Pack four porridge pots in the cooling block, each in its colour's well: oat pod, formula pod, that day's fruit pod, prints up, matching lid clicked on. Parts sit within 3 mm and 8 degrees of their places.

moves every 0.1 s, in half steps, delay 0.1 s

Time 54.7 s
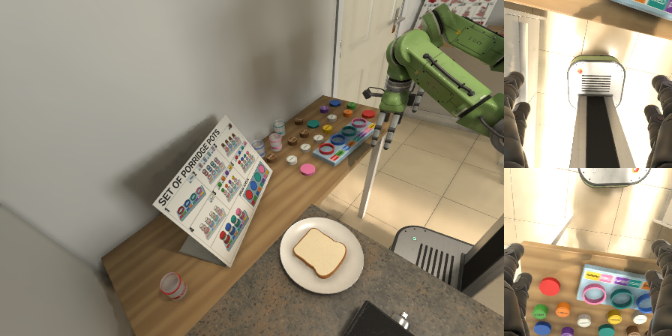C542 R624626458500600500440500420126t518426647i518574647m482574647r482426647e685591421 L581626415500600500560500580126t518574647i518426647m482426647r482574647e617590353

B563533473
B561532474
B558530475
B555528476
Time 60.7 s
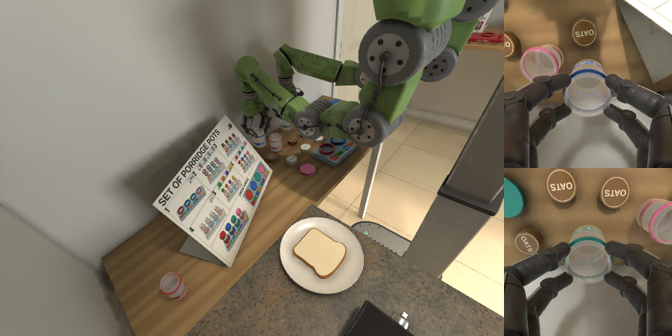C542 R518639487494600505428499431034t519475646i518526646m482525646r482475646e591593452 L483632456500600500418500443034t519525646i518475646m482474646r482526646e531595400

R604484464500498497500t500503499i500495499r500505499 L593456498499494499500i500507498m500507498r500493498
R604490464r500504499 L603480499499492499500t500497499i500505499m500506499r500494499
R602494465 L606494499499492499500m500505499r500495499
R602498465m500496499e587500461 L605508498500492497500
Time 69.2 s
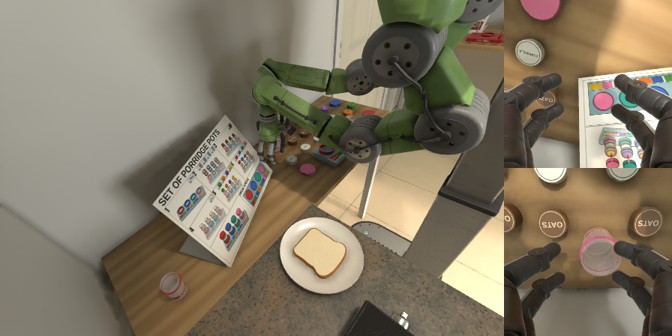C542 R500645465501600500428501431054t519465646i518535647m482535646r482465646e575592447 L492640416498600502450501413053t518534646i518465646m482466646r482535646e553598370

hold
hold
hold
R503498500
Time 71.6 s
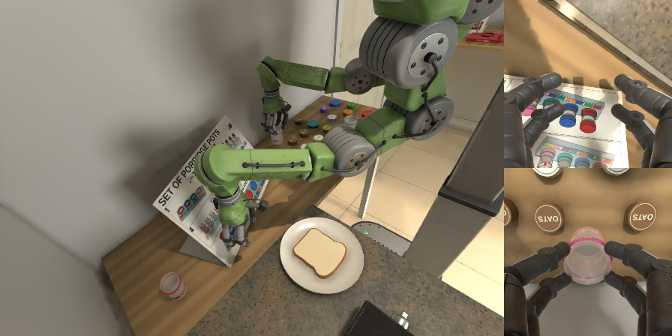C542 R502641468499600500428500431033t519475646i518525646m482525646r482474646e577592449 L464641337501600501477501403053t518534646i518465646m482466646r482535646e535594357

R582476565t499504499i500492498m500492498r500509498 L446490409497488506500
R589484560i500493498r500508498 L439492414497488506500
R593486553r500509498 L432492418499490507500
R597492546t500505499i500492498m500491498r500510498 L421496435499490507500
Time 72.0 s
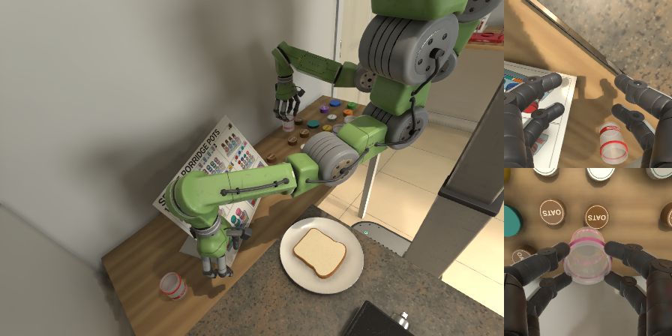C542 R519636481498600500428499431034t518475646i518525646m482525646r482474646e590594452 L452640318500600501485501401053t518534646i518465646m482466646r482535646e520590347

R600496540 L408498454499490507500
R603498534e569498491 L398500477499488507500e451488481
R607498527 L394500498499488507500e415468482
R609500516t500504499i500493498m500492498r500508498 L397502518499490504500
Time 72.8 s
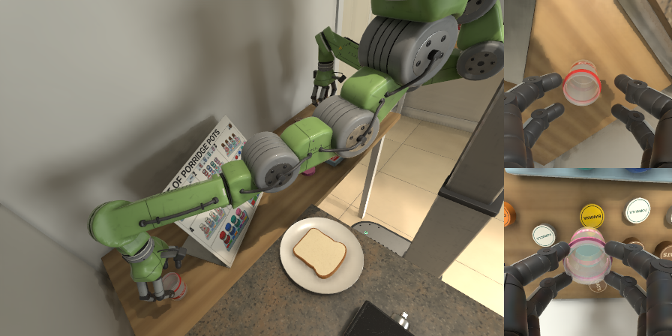C542 R561635490498600500428499431034t519475646i518525646m482525646r482474646e621597442 L416643314495600500498500400053t518534646i518465646m482466646r482535646e492578340

R607506472i500494498r500507498e568506443 L496508507
R602506465t500504499i500493498m500492498r500508498 L500500503500500503500
R600508462t500505499i500492498m500491498r500509498
R583508466t500506499i500491498m500490498r500510498
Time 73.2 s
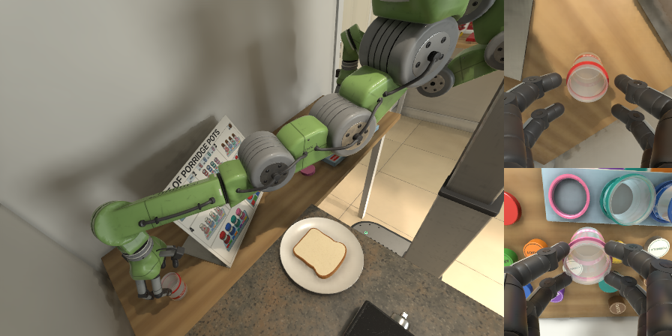C542 R582636484498600501428499431034t519474646i518525646m482525646r482474646e636598429 L414645315493600500498500400053t518534646i518465646m482466646r482535646e491579341

R560506472r500511497
R536504482
Rt500504499i500493498m500492498r500508498
Rt500503499i500494498m500494498r500507498e500512500
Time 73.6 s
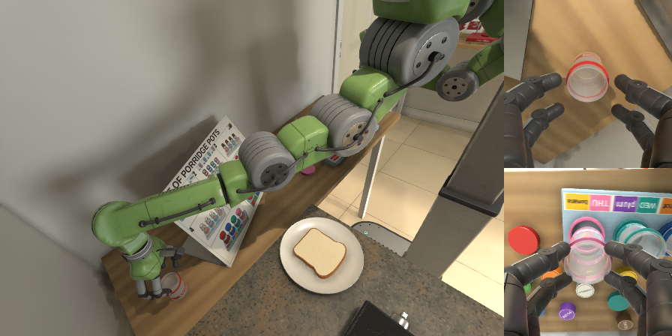C542 R593637479499600500428500431034t519475646i518525646m482525646r482474646e641597422 L414645315493600500498500400053t518534646i518465646m482466646r482535646e491579341

Rt500502500i500496499m500495499r500505499
R504500498t500502499m500496499
hold
Ri500497499r500505499
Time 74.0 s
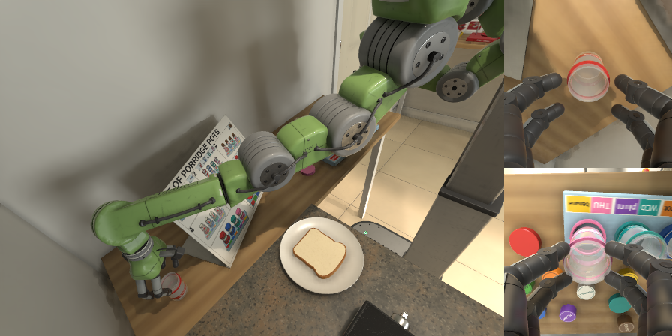C542 R593637479500600500428500431034t519474646i518525646m482525646r482474646e640598423 L414645315493600500498500400053t518534646i518465646m482466646r482535646e491579341

R503500500i500496499m500495498r500506498 L504498501
R503500503t500505499i500492498m500492498r500509498
Ri500491497m500490497r500510497 L504496501
Rt499506498i500490497m500489497r500511497
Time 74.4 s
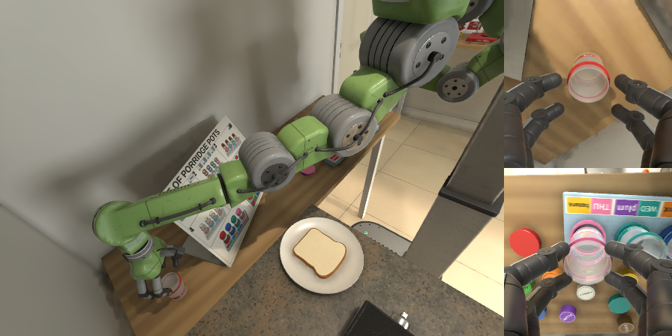C542 R593637479500600500428500431034t519475646i518525646m482525646r482474646e640598423 L414645315493600500498500400053t518534646i518465646m482466646r482535646e492579341

hold
Ri500491498m500490498r500510498
R503502500t500505499r500510497 L503502500
R503510500t500506499i500490498m500489497r500512497 L503514500
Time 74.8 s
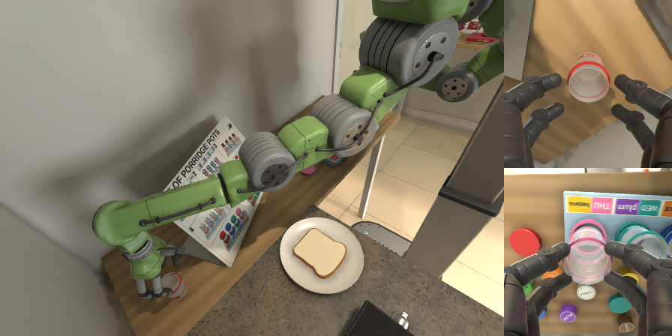C542 R593638479500600500428500431034t518475646i518525646m482525646r482474646e640598423 L414645315493600500498500400053t518534646i518465646m482466646r482535646e492579341

R503518500 L504526498t500497500i500503500m500503500r500497500
R504524498 L504526498t500496500i500504500m500505500r500495500
R504526498t500504499i500493498m500493498r500507498 L503518500t500496500i500504500
R503520500t500501500i500498500m500498500r500502500 L503510500t500496500i500504500m500505500r500495500
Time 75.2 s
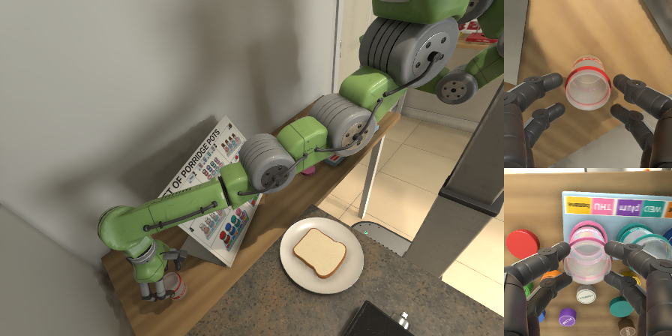C542 R593642479500600500428500431033t519475646i518525646m482525646r482474646e641601422 L414650315493600500498500400048t518531646i518468646m482468646r482532646e491581341

R503516500t500499500i500501500m500501500r500499500 L503506500t500496500i500504500m500505500r500495500
R503508500t500499500i500502500m500502500r500498500 Lt500496500i500504500
R503504500t500498500i500502500m500502500r500498500 Lt500497500i500504500r500497500
Rt500497500i500502500m500502500r500498500 Lt500497499i500505499m500505499r500495499
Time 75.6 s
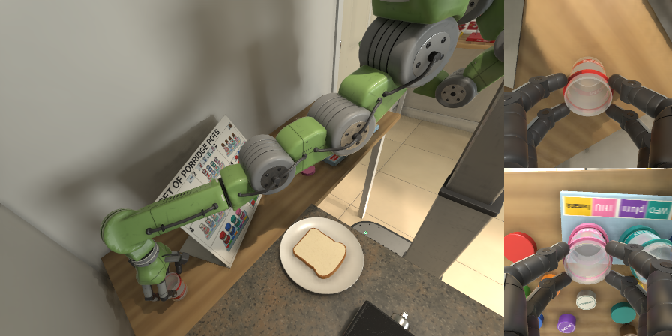C542 R593644479500600500428500431037t519474646i518526647m482527647r482472646e641603422 L414651315493600500498500400039t518527646i518472646m482473647r482527646e491581341

R503498500t500493500i500507500m500507500r500494500 L503494500t500493498i500510498m500511497r500489497
R503486500 L506480500m500512497r500489497
R500472500t499500500i500501500m500501500r500499500 L511462497t500492498i500511497m500513496r500488497
R489462506t500503500r500502500 L531446491501500501500m500512497
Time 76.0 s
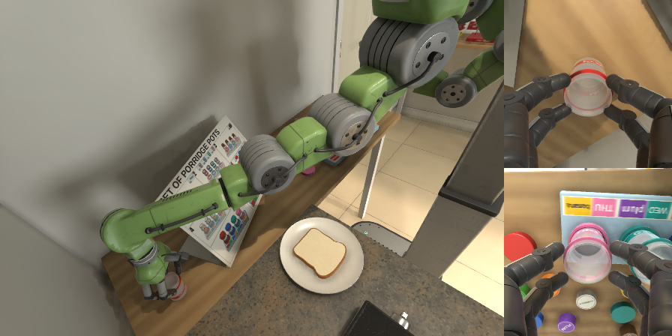C542 R593643479500600500428500431049t519467646i518532647m482533647r482468646e641601422 L415649315493600500498500400034t518525646i518475646m482475646r482526646e492581341

R475462515t500503500 L552436486500504503500m500513496r500488497
R450474527500498500500i500499500 L580442483500508503500t500492498i500512497m500514496r500487497
R427490538 L600454488501510501500m500515496r500486497
R413506544 L610468503501510499500m500514496r500487497e582522512
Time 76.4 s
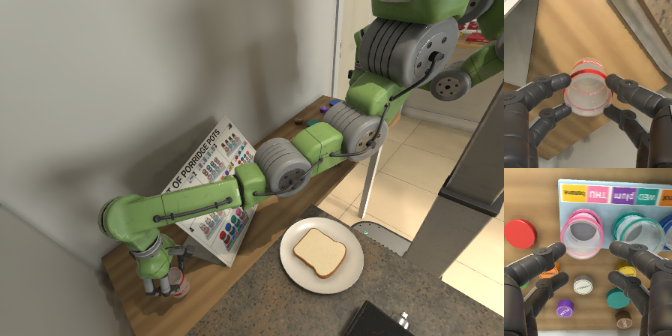C542 R585637483500600500429500430044t519470646i518530647m482530647r482470646e633598432 L427637312490600500495499400034t519525646i518475646m482475646r482525646e506588342

R409518546 L609474519500512494500t500493498i500511497m500513497r500488497
R408526547 L607480536500514492500t500494499i500509498m500511497r500489497
R409530546 L600488551500514492500t500495499i500508498r500490497
R411532545 L589492569500512489500m500510497r500491498
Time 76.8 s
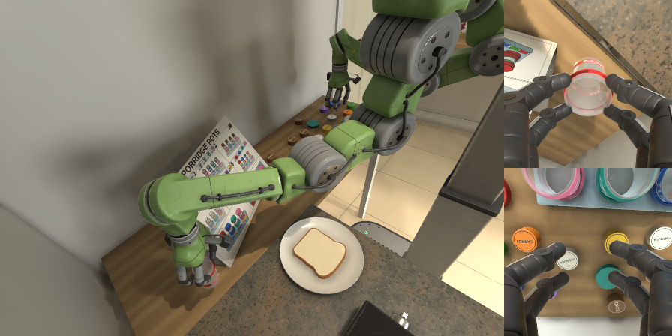C542 R566641492501600499429500430044t519470646i518530647m482530647r482470646e618601445 L449632317492600500486499401034t519525646i518475646m482475646r482525646e524591349

R413534544 L580500582501512487500t500496499i500507498m500509498r500492498
R413536544 L571514587500512486500i500506498m500508498r500493498
R413538542 L564526592500512486500t499497499i500505499m500507498r500494498
R415540540 L552530596498512487500
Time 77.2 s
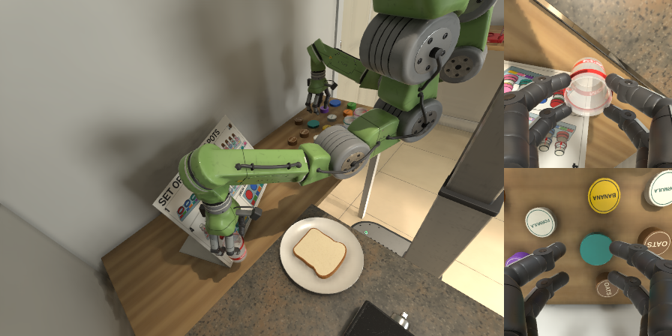C542 R547648502501600499429501430044t519470646i518530647m482530647r482470646e603603456 L465633334498600499478499402034t519525646i518475646m482475646r482526646e537593358

R420538540 L543530602498512487500i500504499m500506498
R440528531 L534524607498512490500t500496499i500506499m500508498r500493499
R459518519 L527516611500514492500t500495499i500507498m500510498r500491498
R483510509 L525508613500514492500t500494499i500508498r500490498
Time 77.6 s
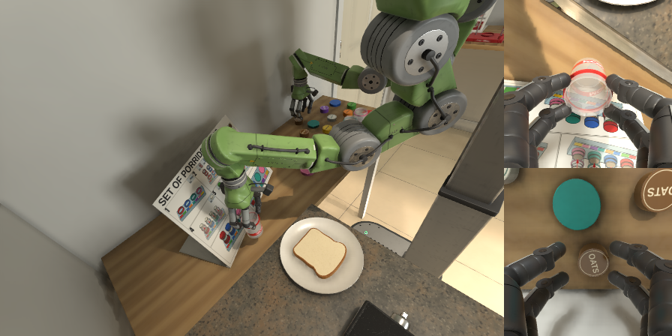C542 R532656509501600499429500430044t519470646i518530647m482530647r482470646e592601463 L472639356505600497469499405035t518525646i518475646m482474646r482526646e544595364

R497502503 L525502613500512494500
L528500613500512494500t500495499r500491498
L529498611501512496500t500496499i500506499m500508498r500493499
L532496611501512499500t500497499i500504499m500507498r500495499
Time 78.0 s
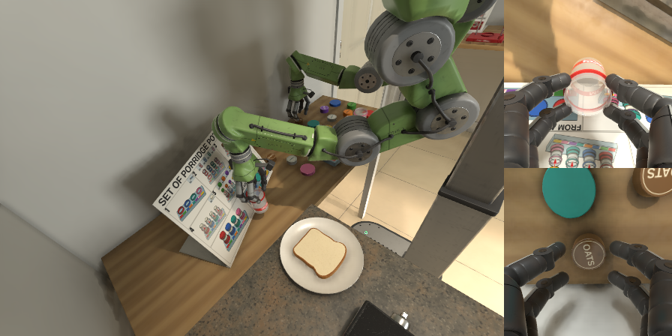C542 R530656509500600500429500430044t519470646i518530647m482530647r482470646e592601463 L477639379509599495461499408034t518525646i518475646m482475647r482525646e546595368

L538494611503512500500t500498499i500503499m500505498r500496499
L546492608503514500500t500499500i500502500m500504499
L550490604503514503500r500496499
L556490601504512504500t500496499i500505499m500507498r500493498
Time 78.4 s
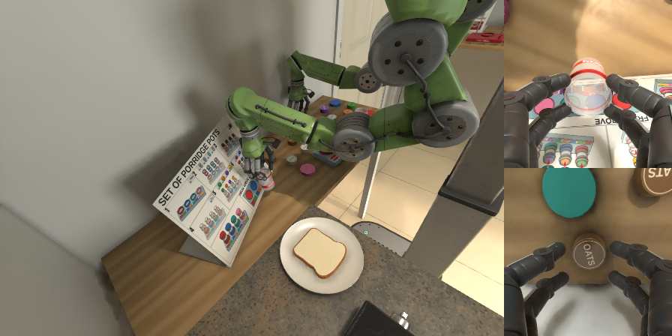C542 R530657510500600500429500430044t519470646i518530647m482530647r482470646e592601463 L485638402508599494452499412036t519526646i518474646m482474646r482526646e547595372

L562490598506512506500i500506498
L566490596507512507500i500505499r500494499
L570492592507512507500t500497499i500504499m500506499r500495499e513514515
L574496587509512508500e516512510
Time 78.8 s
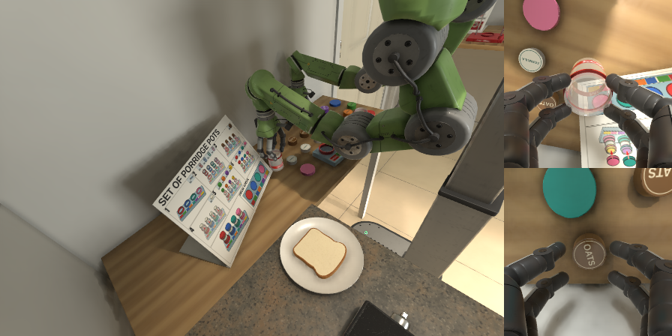C542 R530656509500600500429500430044t519470646i518530647m482530647r482470646e592601463 L497636423503600497445499417035t519525646i518475646m482474646r482526646e550598375

L582498579512514511500e525510499
L595502563512514511500e532512484
L606504543510512510500
L614502526507512507500
